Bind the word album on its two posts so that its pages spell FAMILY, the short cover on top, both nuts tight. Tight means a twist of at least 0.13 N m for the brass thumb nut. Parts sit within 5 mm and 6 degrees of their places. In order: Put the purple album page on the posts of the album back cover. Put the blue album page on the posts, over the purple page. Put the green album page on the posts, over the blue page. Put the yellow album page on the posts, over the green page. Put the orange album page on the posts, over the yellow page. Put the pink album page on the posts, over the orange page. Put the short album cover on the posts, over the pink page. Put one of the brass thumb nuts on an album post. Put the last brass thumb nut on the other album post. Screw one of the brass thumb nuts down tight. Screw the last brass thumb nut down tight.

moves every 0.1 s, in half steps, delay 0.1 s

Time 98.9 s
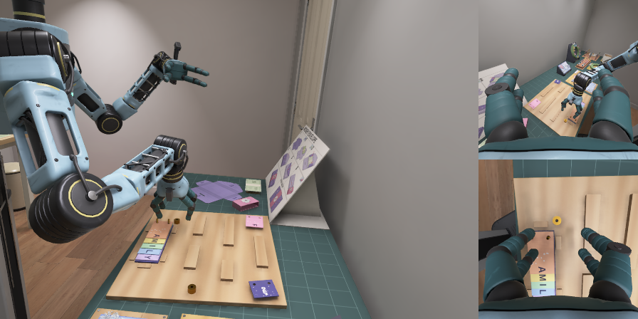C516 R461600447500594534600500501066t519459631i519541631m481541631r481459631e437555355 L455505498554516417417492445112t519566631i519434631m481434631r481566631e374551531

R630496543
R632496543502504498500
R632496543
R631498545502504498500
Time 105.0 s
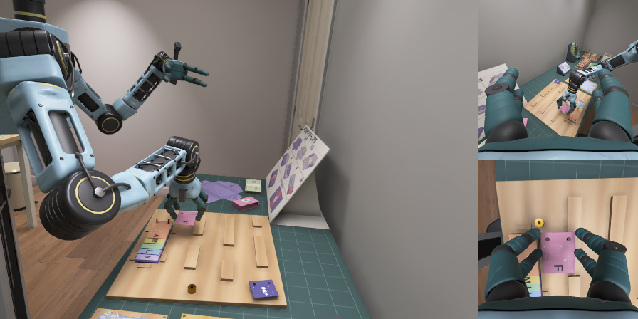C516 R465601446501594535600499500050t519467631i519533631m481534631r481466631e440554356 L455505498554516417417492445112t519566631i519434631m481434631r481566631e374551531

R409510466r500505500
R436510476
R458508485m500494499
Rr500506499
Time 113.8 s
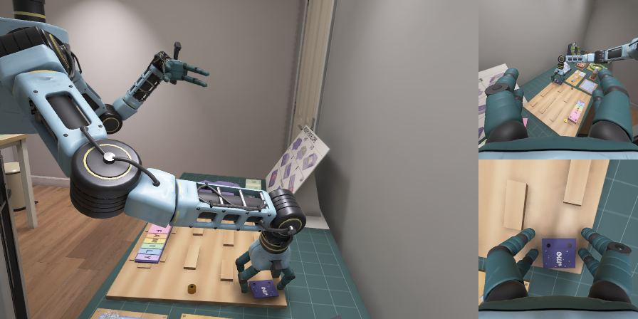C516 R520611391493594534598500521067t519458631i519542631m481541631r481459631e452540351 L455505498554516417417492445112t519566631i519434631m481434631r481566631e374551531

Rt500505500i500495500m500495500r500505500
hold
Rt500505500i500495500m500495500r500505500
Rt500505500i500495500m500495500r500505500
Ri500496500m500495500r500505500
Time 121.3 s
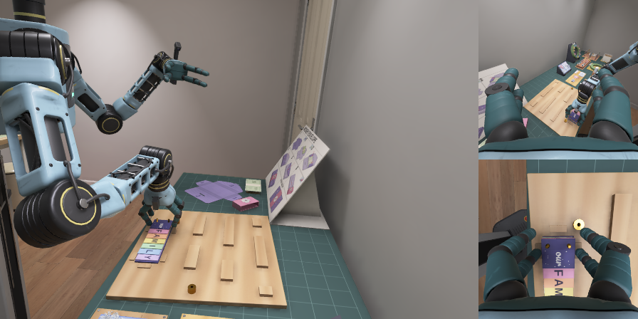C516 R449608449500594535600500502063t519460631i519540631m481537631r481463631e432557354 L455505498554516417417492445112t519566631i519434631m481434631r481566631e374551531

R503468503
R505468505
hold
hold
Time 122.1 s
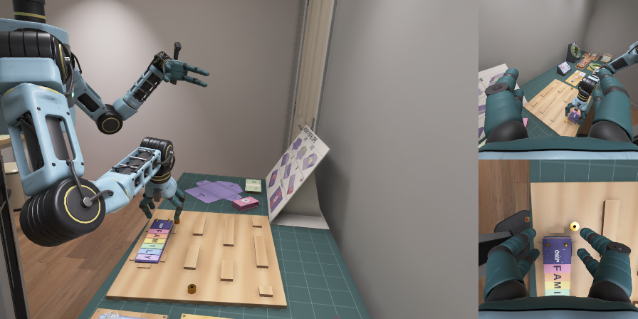C516 R450602449500594535600500501064t519460631i519540631m481539631r481460631e433557355 L455505498554516417417492445112t519566631i519434631m481434631r481566631e374551531

R503490503500516500500t500512500i500488500m500488500r500512500
R508484508500526500500t500512500i500488500m500488500r500512500
R513482515500536500500t500512500i500488500m500488500r500512500
R518484520500540500500t500504499i500494499m500494499r500506499
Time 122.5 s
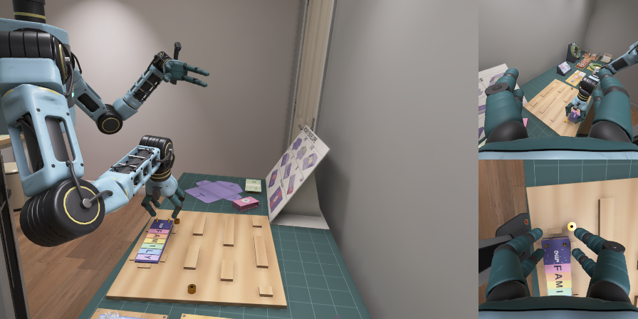C516 R451601450503594535600500492042t519471631i519530631m481529631r481471631e433558356 L455505498554516417417492445112t519566631i519434631m481434631r481566631e374551531

R522488523500544500500t500515496i500477493m500478493r500523493
R524492524498544500500t500504499i500494499m500494499r500506499
R524496524498544500500t500515496i500479493m500479493r500521493
R522500523498544500500t500496502i500507503m500507503r500493503
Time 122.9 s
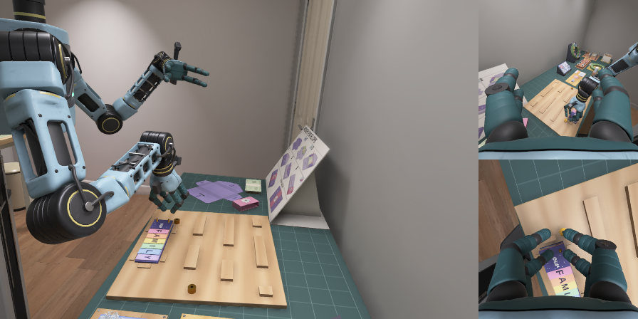C516 R454599454511594533595500469017t519482629i519515628m481515628r481485628e431561362 L455505498554516417417492445112t519566631i519434631m481434631r481566631e374551531

R522506523500542500500e491514541
R520514521500540500500e492512537
R519520518500536500500
R515524516500530500500
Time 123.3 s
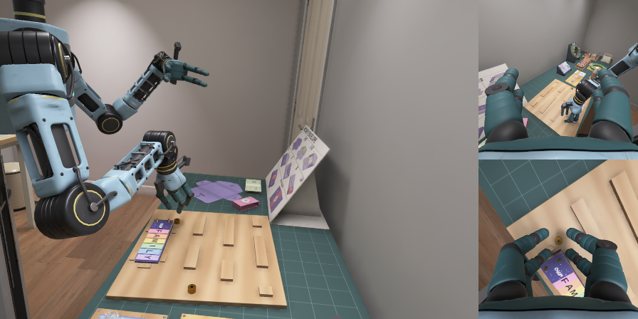C516 R458600458518594529585500447025t519479631i519520631m481520631r481480631e429564369 L455505498554516417417492445112t519566631i519434631m481434631r481566631e374551531

R510526512500522500500
R507522508500514498500
hold
R500506500
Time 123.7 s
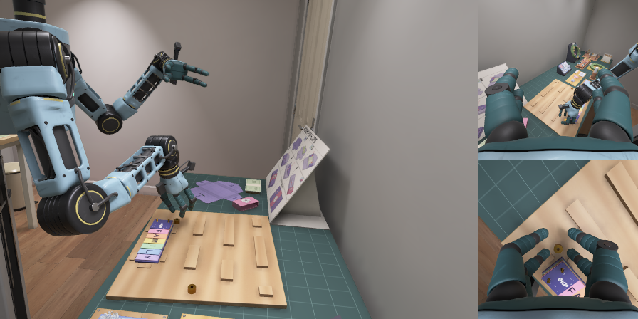C516 R460604460521594526578500438027t519478631i519522631m481522631r481479631e427565373 L455505498554516417417492445112t519566631i519434631m481434631r481566631e374551531

hold
R498502498500500500500
hold
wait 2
R500498500
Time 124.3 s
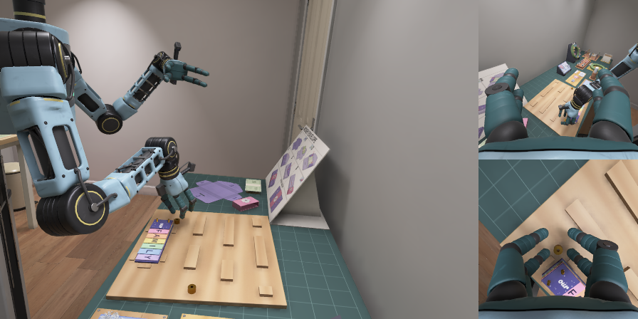C516 R460605460522594526577500437027t519478631i519522631m481522631r481478631e427565373 L455505498554516417417492445112t519566631i519434631m481434631r481566631e374551531

hold
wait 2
R498506498500514500500
R499514496500526500500
R497524493500534500500
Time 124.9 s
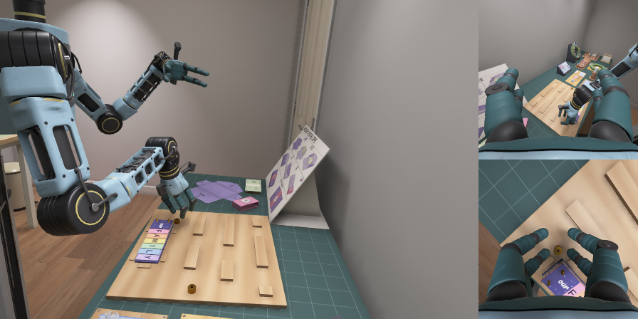C516 R461605460522594526577500436027t519478631i519522631m481522631r481478631e427565373 L455505498554516417417492445112t519566631i519434631m481434631r481566631e374551531

R497528493500534500500
R499522496500524500500
R498516498
hold
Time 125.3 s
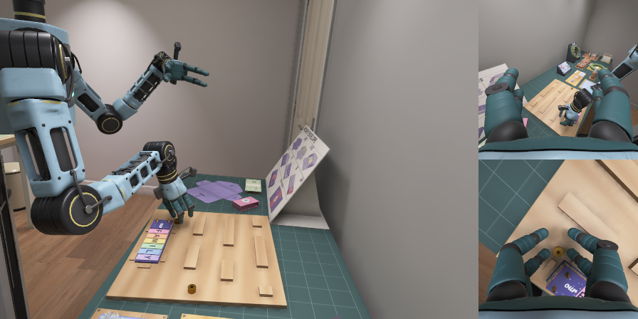C516 R461609459526594522564500423027t519478631i519522631m481522631r481478631e422567375 L455505498554516417417492445112t519566631i519434631m481434631r481566631e374551531

hold
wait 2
Rt500504500i500495500m500496500r500505500
hold
Rt500504500i500495500m500496500r500505500
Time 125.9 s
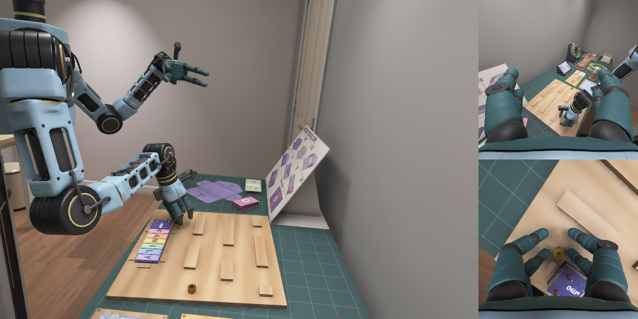C516 R461610459526594521562500422026t519479631i519521631m481521631r481479631e422567375 L455505498554516417417492445112t519566631i519434631m481434631r481566631e374551531

Rt500504500i500495500m500496500r500505500
Rt500504500m500496500
Rt500507498i500489496m500489496r500511496
Rt500514494i500477489m500477489r500523489
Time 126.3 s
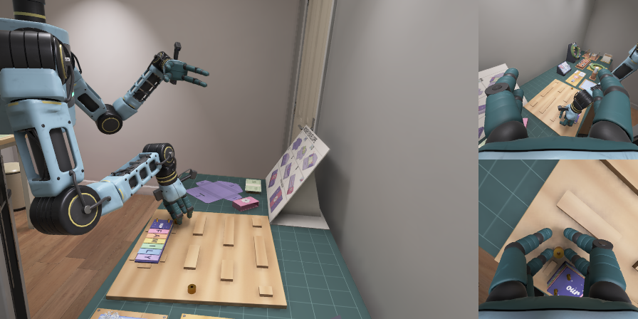C516 R461610459526594521562500422014t519485631i519515631m481517631r481485631e422567375 L455505498554516417417492445112t519566631i519434631m481434631r481566631e374551531

Rt500517492i500473485m500471485r500529484
R498492498t500509495i500485491m500477488r500524487
R498476498t500494503i500511505m500499501r500499501
R497456497500496498500t500493503i500512505
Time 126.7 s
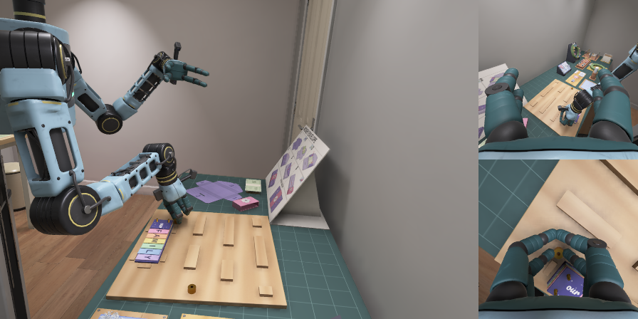C516 R461610459526594521562500422000t519492628i519503626m481514630r481487630e422567375 L455505498554516417417492445112t519566631i519434631m481434631r481566631e374551531

R493438496500486498500m500499501e520494494
R486438491500474500500m500497500
R477450485500464500500m500497500r500502500
R468470479500456500500i500501500r500503499
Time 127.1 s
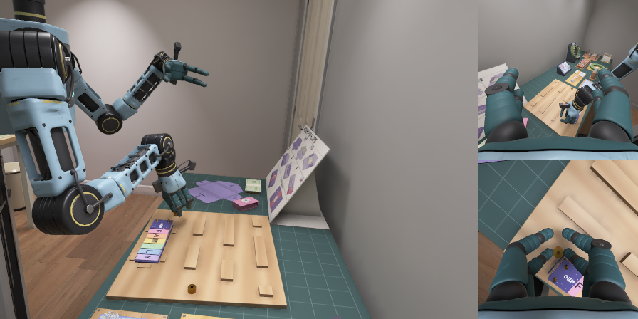C516 R460602459526594523567500426012t519486631i519514631m481516632r481484632e424566374 L455505498554516417417492445112t519566631i519434631m481434631r481566631e374551531

R460484475500452500500t500501500i500499500m500497499
R457494472500452500500i500499500r500504499
R455500470500452502500m500496499r500504499
R457504470500452502500
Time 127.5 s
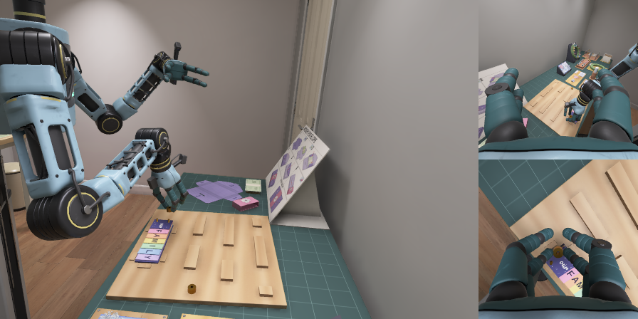C516 R454598455519594529584500445012t519486631i519514631m481515632r481484632e426564367 L455505498554516417417492445112t519566631i519434631m481434631r481566631e374551531

R459510471500454502500r500504498
R465514474500462500500m500496498r500505498
R472514479500470500500m500495498
R481512486500480500500
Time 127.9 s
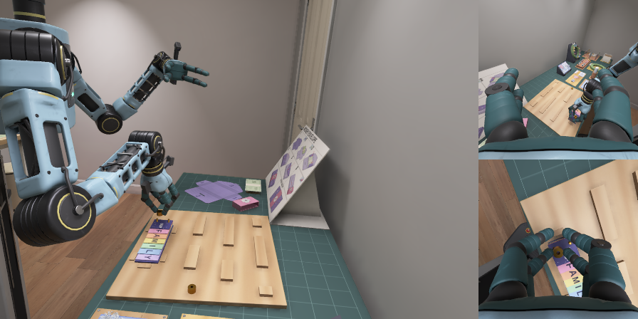C516 R447599451511594532595500468011t519486631i519514631m481515632r481485631e427561359 L455505498554516417417492445112t519566631i519434631m481434631r481566631e374551531

R488508491m500495498r500505498
R493504494
R497502497m500494498r500506498
hold
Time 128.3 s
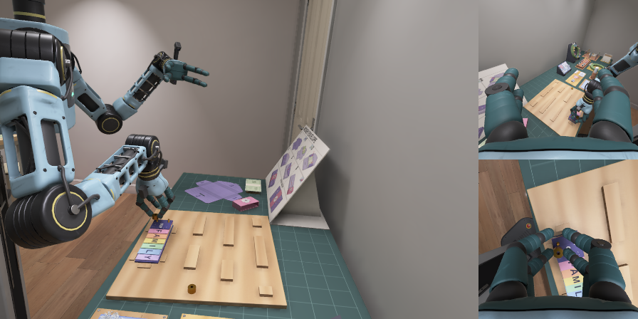C516 R445601449508594533597500477011t519486631i519514631m481515632r481485631e427560356 L455505498554516417417492445112t519566631i519434631m481434631r481566631e374551531

hold
hold
Rm500494497r500507498
Rm500493497
hold
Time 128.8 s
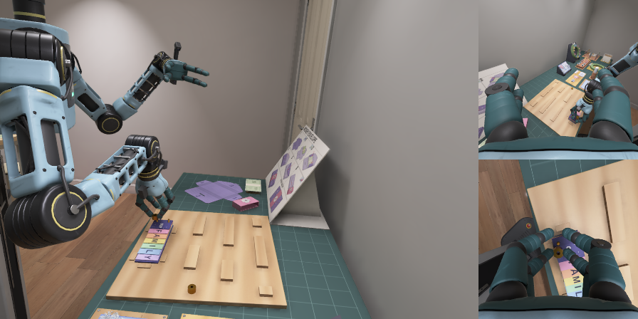C516 R445601449508594533597500477011t519486631i519514631m481515631r481485631e427560356 L455505498554516417417492445112t519566631i519434631m481434631r481566631e374551531

hold
hold
R499500506r500508497
R501502513
R502502517m500493498
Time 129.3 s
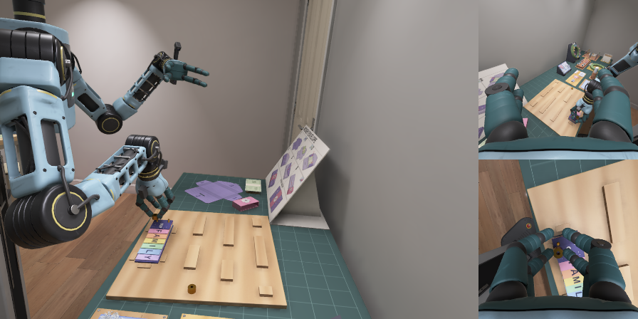C516 R445601449508594533597500477011t519486631i519514631m481515631r481485631e427560356 L455505498554516417417492445112t519566631i519434631m481434631r481566631e374551531

R501504515m500492498r500508497
R500506508
R500508502r500509497
R500510500
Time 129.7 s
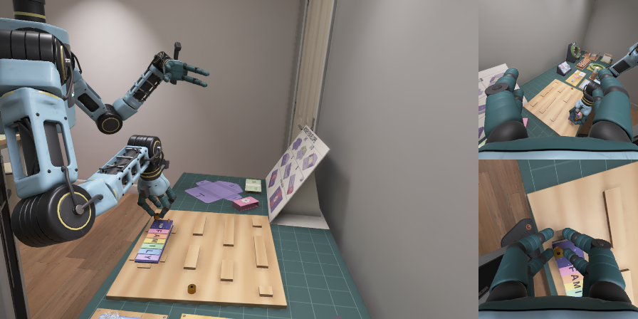C516 R445602452508594533597500477011t519486631i519514631m481515632r481485631e427561359 L455505498554516417417492445112t519566631i519434631m481434631r481566631e374551531

R498512500
R498510500m500491497
hold
R498502498
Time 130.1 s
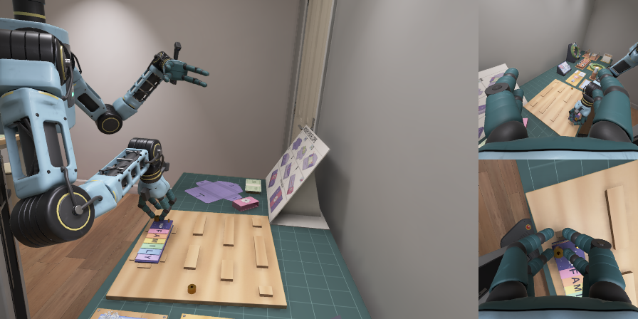C516 R445604452508594533597500477011t519486631i519514631m481515632r481485631e427561359 L455505498554516417417492445112t519566631i519434631m481434631r481566631e374551531

R498502498m500491496
Rm500490496r500509497
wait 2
Rt500492500i500508500m500499497r500501498
Rm500501497r500499498
Ri500507500m500502498r500498498
Rm500502499r500498499
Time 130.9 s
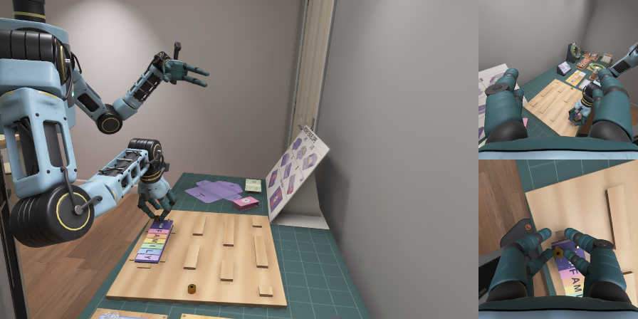C516 R445604452508594533597500477018t519483631i519517631m481516630r481485631e427561359 L455505498554516417417492445112t519566631i519434631m481434631r481566631e374551531

Rm500502500r500497500
Rm500504501r500496501
R498494500m500504502r500496501
R498488500r500497501
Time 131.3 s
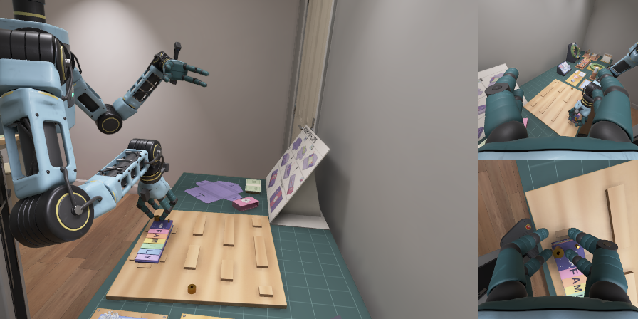C516 R445605452508594533597500477027t519479631i519522631m481519629r481481630e427561359 L455505498554516417417492445112t519566631i519434631m481434631r481566631e374551531

R501480496500502500500r500498501e511496498
R504472491500508500500
R514472474500516500500
R529476451500526500500
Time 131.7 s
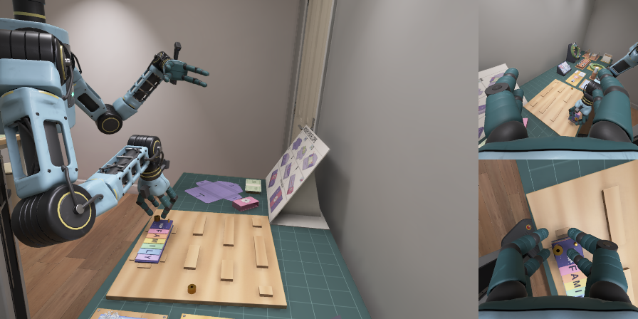C516 R446601451509594533597500474027t519479631i519522631m481522631r481478631e427561358 L455505498554516417417492445112t519566631i519434631m481434631r481566631e374551531

R543486425500532500500
R553492405500536500500
R560498394500538500500
R563500389498538498500
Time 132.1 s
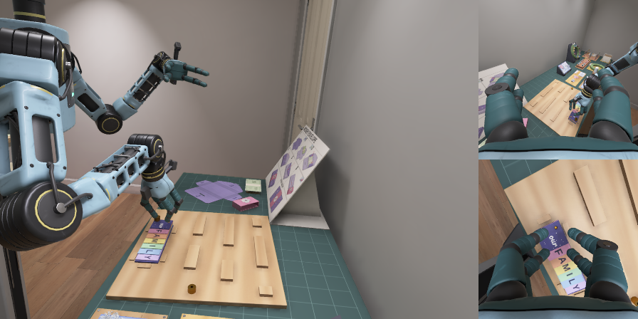C516 R453599439514594531591501458027t519478631i519522631m481522631r481478631e426557350 L455505498554516417417492445112t519566631i519434631m481434631r481566631e374551531

R563500389498540498500e491432418
R563500389498540498500e492428425
R563498389500540500500e491426430
R562498387500538500500
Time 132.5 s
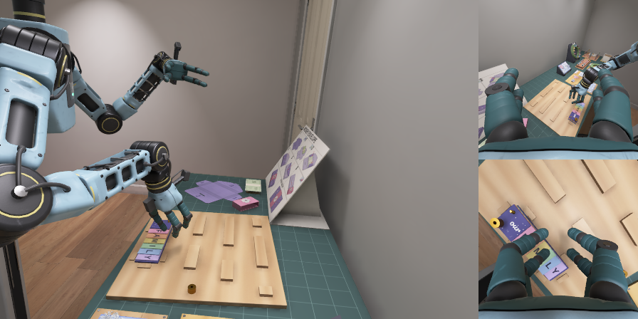C516 R464599421521594527579500439027t519478631i519522631m481522631r481478631e424546337 L455505498554516417417492445112t519566631i519434631m481434631r481566631e374551531

R562500387498538500500
R562504387498538498500
R561510390498538498500
R558518396498536500500
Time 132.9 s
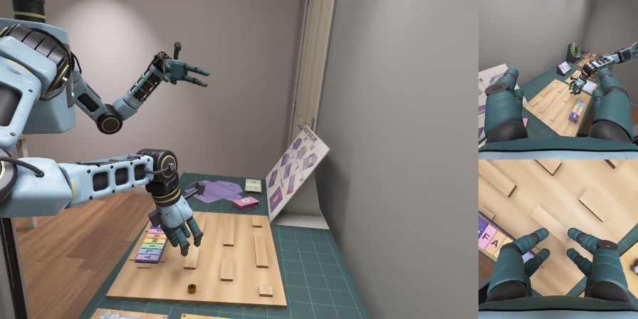C516 R475599403526594523564501423027t519479631i519522631m481522631r481478631e421535327 L456505498554516417417492445112t519566631i519434631m481434631r481566631e374551531

R549524406498530500500
R539528425498524500500
R528524445498516500500
R516518467498510500500
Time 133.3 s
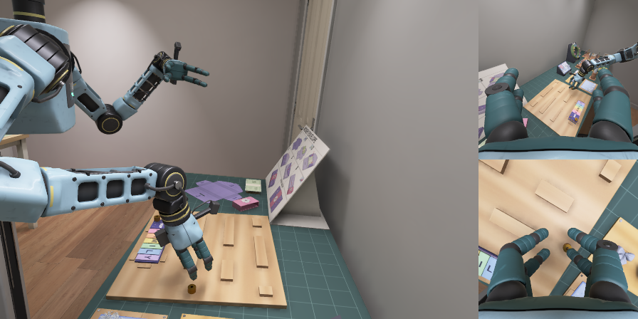C516 R483603389529594518551501414027t519479631i519522631m481522631r481478631e416533325 L456505498554516417417492445112t519566631i519434631m481434631r481566631e374551531

R508510483
hold
R498502498
hold
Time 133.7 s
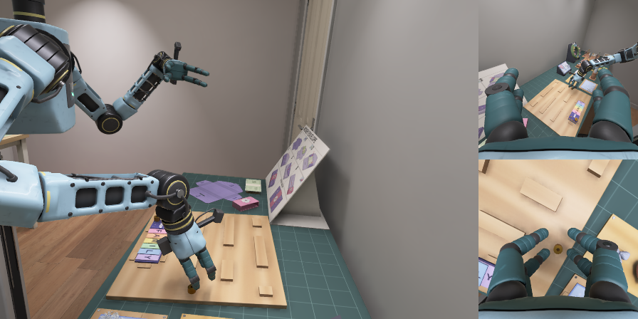C516 R485605385529594517548501412027t519478631i519522631m481522631r481478631e415533325 L456505498554516417417492445112t519566631i519434631m481434631r481566631e374551531

hold
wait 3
R498506500500508498500e502504502
R498514500500516498500
R498522498500520498500
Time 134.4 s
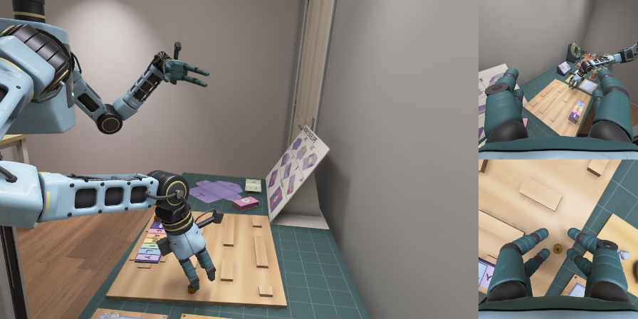C516 R485605385530594516548500412027t519478631i519522631m481522631r481478631e415533325 L456505498554516417417492445112t519566631i519434631m481434631r481566631e374551531

R497526497500520500500
R496522499
R496516501
hold
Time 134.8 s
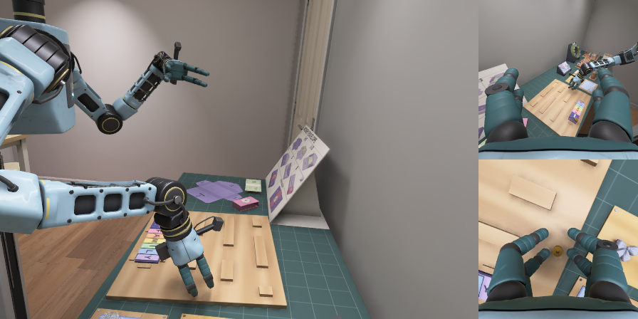C516 R485609385532594513538500408027t519478631i519522631m481522631r481478631e414537327 L456505498554516417417492445112t519566631i519434631m481434631r481566631e374551531

R498504500
hold
hold
Rt500504500i500495500m500496500r500505500
hold
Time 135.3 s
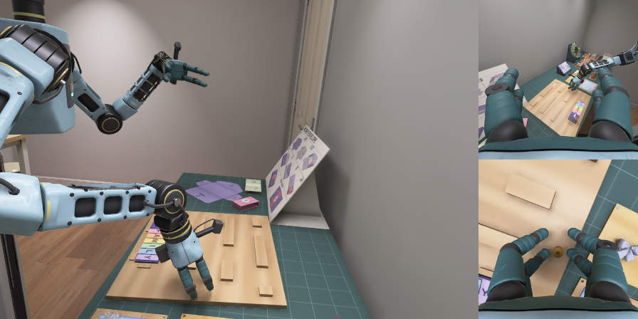C516 R485610385532594513537500407027t519479631i519522631m481521631r481478631e414537327 L455505498554516417417492445112t519566631i519434631m481434631r481566631e374551531

Rt500504500i500495500m500495500
Rt500504500i500495500m500495500r500506500
Rt500504500m500496500
Rt500503499i500494498m500494498r500508498
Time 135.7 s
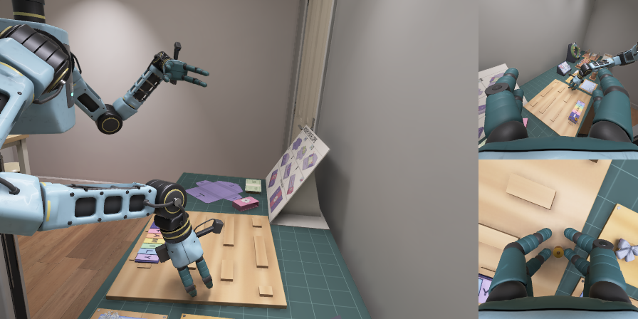C516 R485610385531594513537500407015t519484631i519516631m481516631r481481632e414537327 L455505498554516417417492445112t519566631i519434631m481434631r481566631e374551531

Rt500511496i500482492m500482493r500520492
Rt500517492i500473486m500473486r500530485
R498498500i500478488m500475487r500527486
R498484500t500494503i500510504m500502501r500502500
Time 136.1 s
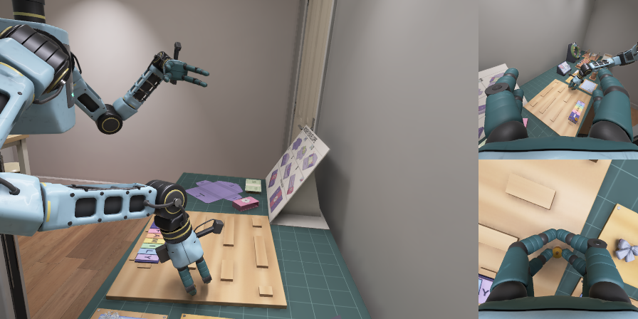C516 R485610385531594513537500407000t519492628i519503627m481512630r481484631e414537327 L456505498554516417417492445112t519566631i519434631m481434631r481566631e374551531

R498466502t500493503i500512504
R494444511498494500500i500511504m500502501r500503500
R487434524498486500500e511474486
R474442552500478500500m500499500r500504500e523478491
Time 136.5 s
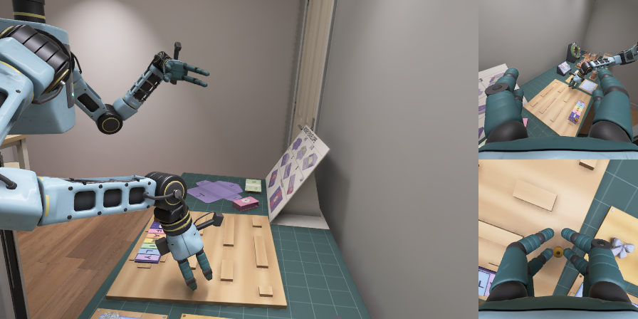C516 R484605386532594513539500408011t519486631i519513630m481516631r481484631e414536326 L456505498554516417417492445112t519566631i519434631m481434631r481566631e374551531

R461458577500472500500m500498500e534490501
R451478602500468500500t500501500i500500501m500497499e542510513
R445488613500468500500m500496499e545528526
R443496619502466500500i500499500r500504498
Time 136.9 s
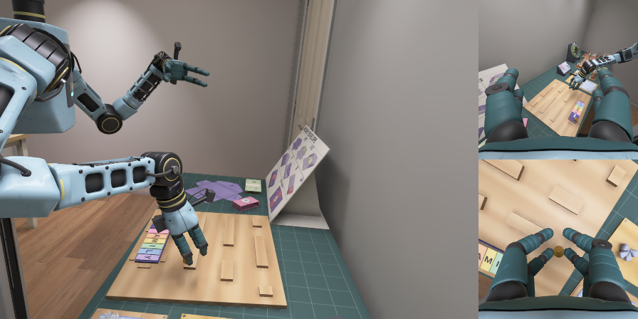C516 R479599398529594517552499415012t519486631i519515631m481517632r481485632e418534326 L456505498554516417417492445112t519566631i519434631m481434631r481566631e374551531

R441498620502466500500m500495499
R441498622502466500500
R438498624502466500500m500495499
R440500624502466500500m500494499
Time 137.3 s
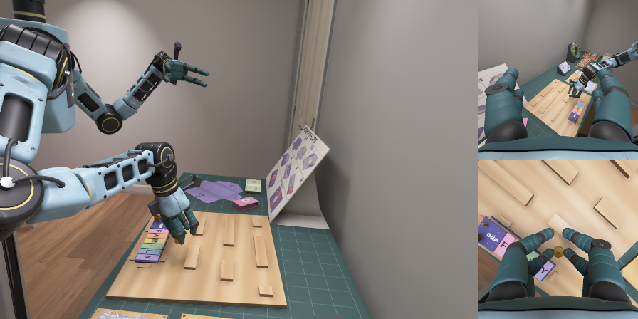C516 R469598417526594522567499426011t519487631i519514631m481516632r481485631e424543333 L456505498554516417417492445112t519566631i519434631m481434631r481566631e374551531

R441502622502466500500m500494498
R444506617502468500500
R446508607502470500500r500505498
R454512588500476500500m500494497
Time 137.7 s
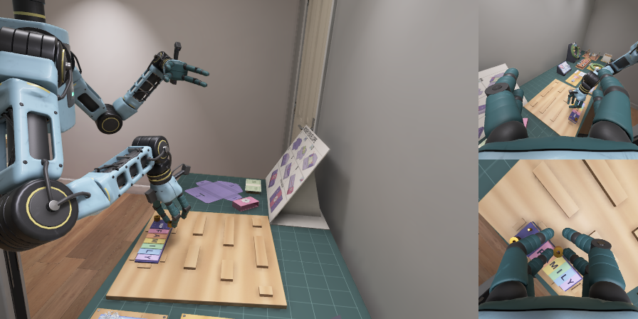C516 R460599437521594527579500439011t519487631i519514631m481515632r481485632e426555347 L456505498554516417417492445112t519566631i519434631m481434631r481566631e374551531

R465512568502482500500r500506498
R476510544
R487506524502494500500m500494498e506508518
Rr500507498e508502508
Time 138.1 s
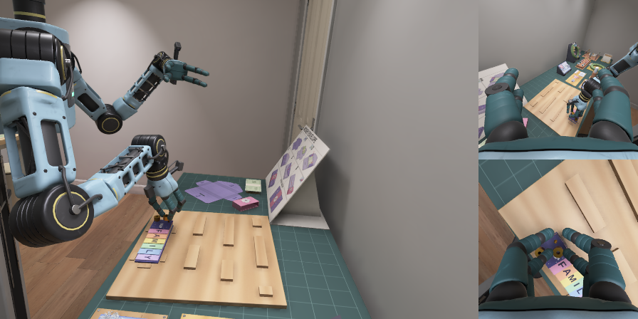C516 R454601448518594529585500447011t519487631i519514631m481515631r481485631e427560358 L455505498554516417417492445112t519566631i519434631m481434631r481566631e374551531

R497500503
Rm500493498
hold
Rr500507497
Rr500508497
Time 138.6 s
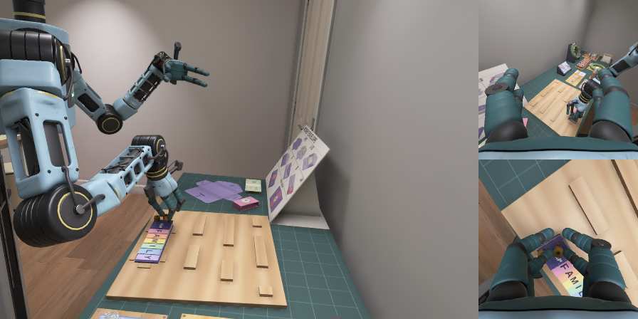C516 R454601449518594529585500448011t519487631i519514631m481515631r481485632e428561359 L455505498554516417417492445112t519566631i519434631m481434631r481566631e374551531

hold
hold
R501500504m500492497
R504502509r500508497
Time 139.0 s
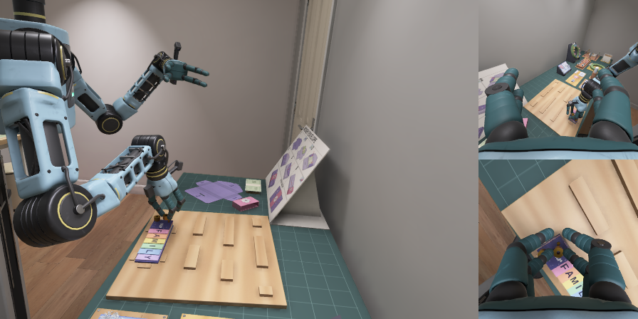C516 R454601449518594529585500448011t519487631i519514631m481515631r481485631e428561359 L455505498554516417417492445112t519566631i519434631m481434631r481566631e374551531

R508504512
R506504511r500509497
R503506507m500491497
R502508502
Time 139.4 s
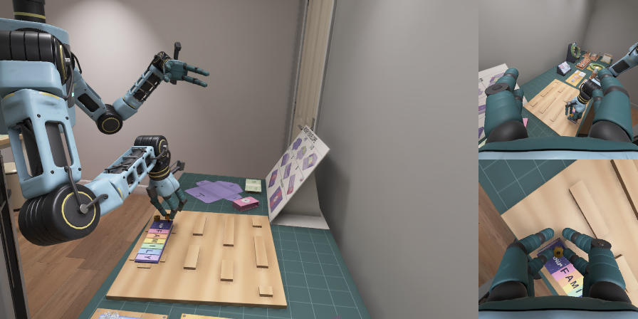C516 R455602451518594529585500448011t519487631i519514631m481515631r481485631e428561361 L455505498554516417417492445112t519566631i519434631m481434631r481566631e374551531

R500510500
R498512498
R498510498
Rr500510497
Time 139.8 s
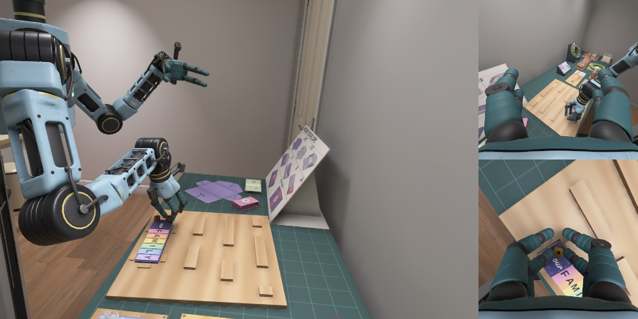C516 R455604451518594529585500448011t519487631i519514631m481515631r481485631e428562361 L455505498554516417417492445112t519566631i519434631m481434631r481566631e374551531

hold
Rm500490497
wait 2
Rt500491500i500509500m500500497r500501497 L499502496505486503500t500488500i500512500m500512500r500488500
R498502500m500502497r500499497 L500510490512470509500
Rm500503498r500498497 L502524480519448516500t500489500i500511500m500511500r500489500
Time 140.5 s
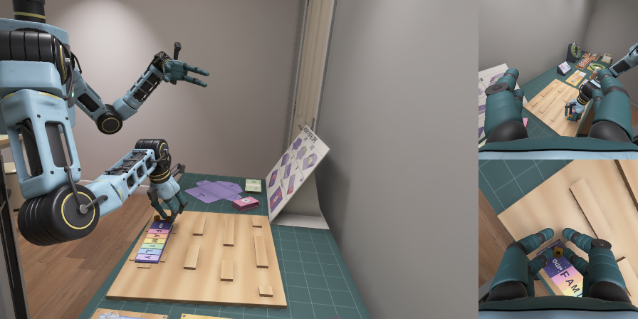C516 R455604451518594529585500448014t519485631i519515631m481515631r481485631e428562361 L456505498555517418418492443111t519563631i519436631m481436631r481564631e374551531

R498498500m500503499r500498498 L507538469524432522500t500489499i500511499m500511499r500489499e459504511
R498492498m500504501r500497500 L510552461525422528500t500489500i500511500m500511500r500489500e472502508
R498484498m500505502r500495502 L512558455522420529500t500489500i500511500m500511500r500489500e502498500
R499474496502500498500 L515562452517418532500t500488500i500512500m500512500r500488500e537496490
